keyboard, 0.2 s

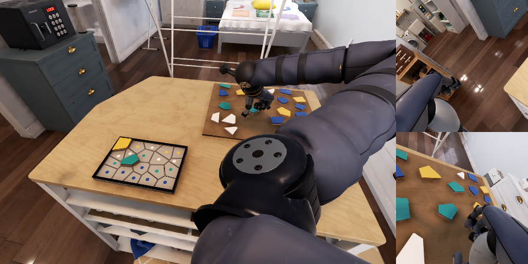R 204 436 553, 0 100 -1, 75 1 67, 30, tips 16 16 107, 16 78 108, 6 44 74, -10 40 66, -22 39 59. L -486 264 196, -1 100 0, 88 0 -48, 96, tips 15 12 123, 21 -106 124, 4 -106 125, -13 -107 122, -28 -104 102. Base. Head -61 44. Camera 497, 0 70 72, 100 0 0

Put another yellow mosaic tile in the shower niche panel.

R> d53 w15 e6 x1
